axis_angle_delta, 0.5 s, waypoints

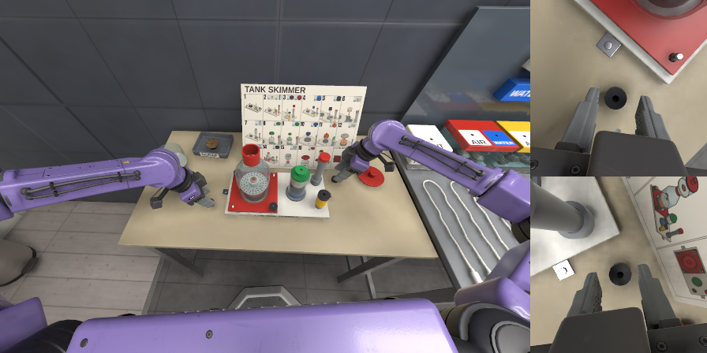R 525 -292 831, 11 28 -95, 94 -34 0, 42. L 447 171 831, 14 -28 -95, -90 -43 0, 42. Base. Head -3 54. Camera 123 -4 1382, 59 -3 -81, -5 -100 0

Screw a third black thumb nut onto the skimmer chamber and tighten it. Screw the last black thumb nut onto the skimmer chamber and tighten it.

right position: 0.0 0.0 0.0; rotation: -0.22 -0.50 -0.83 0.1
left position: 0.0 0.2 0.0
base: 0.0 0.0 0.0
head: 0.1 0.0
